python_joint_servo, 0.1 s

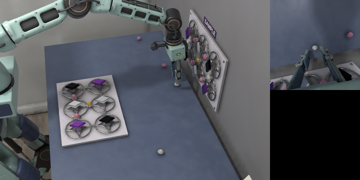R joints -16 72 -37 45 39 64 -11, 747 38 59, 13 0 -99, -1 100 0, 36. Torso joints 379. Base. Camera 339 -1037 1010, 15 73 -67, 98 -22 -1
arm.servo_j([-0.286, 1.252, -0.648, 0.787, 0.674, 1.123, -0.200])
arm.gripper.move(0.036)
torso.move(0.379)
base.move(0.000, 0.000, 0.000)

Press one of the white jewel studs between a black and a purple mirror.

arm.servo_j([-0.285, 1.258, -0.646, 0.785, 0.676, 1.112, -0.197])
